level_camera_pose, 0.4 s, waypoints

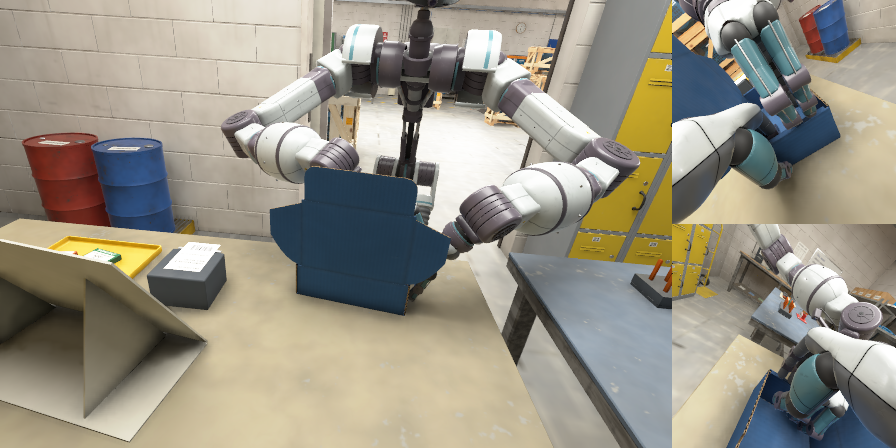R 177 404 723, 24 97 -7, 94 -25 -22, 25, tips 22 36 153, 30 81 155, 6 81 155. L 184 473 643, -3 100 -1, 97 3 -24, 5, tips 21 -46 152, 30 -71 154, 6 -72 154. Base. Camera 498, 3 44 90, 100 -6 0
R544601431524597493594475478025t500500500i500500500m500500500 L546618411497600499597503476005t500500500i500500500m500500500 B500500500

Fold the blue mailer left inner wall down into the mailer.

R543606431521598495595478478010i499497499m501491499 L546618410494600501597505476006m499500500
